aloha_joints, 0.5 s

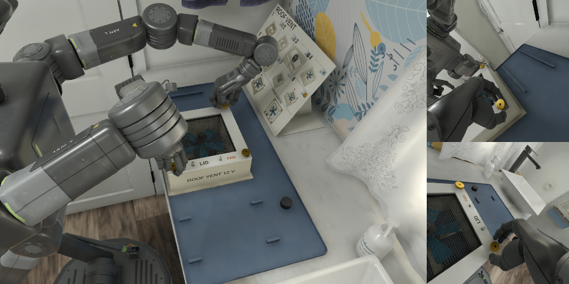R joints 116 -12 -111 105 98 -95 162, 322 49 116, 0 0 -100, 61 -79 0, 30, tips 15 24 125, 24 69 125, 6 70 126, -10 41 64, -22 40 57. L joints 98 26 -113 47 121 -115 -159, 503 288 117, 0 0 -100, 100 1 0, 29, tips 15 -25 124, 24 -69 125, 6 -69 125, -10 -40 64, -22 -39 57. Torso joints 347. Base. Camera 354 -525 822, 9 67 -74, 99 -12 2
[1.704, 0.447, -1.965, 0.816, 2.106, -2.009, -2.777, 0.30, 0.015, -0.025, 0.124, 0.024, -0.069, 0.125, 0.006, -0.069, 0.125, -0.010, -0.040, 0.064, -0.022, -0.039, 0.057, 2.028, -0.206, -1.942, 1.839, 1.706, -1.652, 2.822, 0.32, 0.015, 0.024, 0.125, 0.024, 0.069, 0.125, 0.006, 0.070, 0.126, -0.010, 0.041, 0.064, -0.022, 0.040, 0.057, 0.347, 0.000, 0.000, 0.000]

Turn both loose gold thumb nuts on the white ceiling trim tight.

[1.718, 0.740, -1.897, 1.031, 2.403, -1.587, -1.853, 0.31, 0.015, -0.025, 0.124, 0.024, -0.069, 0.125, 0.006, -0.069, 0.126, -0.010, -0.040, 0.065, -0.021, -0.039, 0.060, 1.875, 0.154, -1.841, 2.236, 1.036, -1.431, 1.964, 0.32, 0.015, 0.024, 0.125, 0.024, 0.070, 0.125, 0.006, 0.070, 0.126, -0.010, 0.040, 0.066, -0.021, 0.040, 0.059, 0.348, 0.000, 0.000, 0.000]
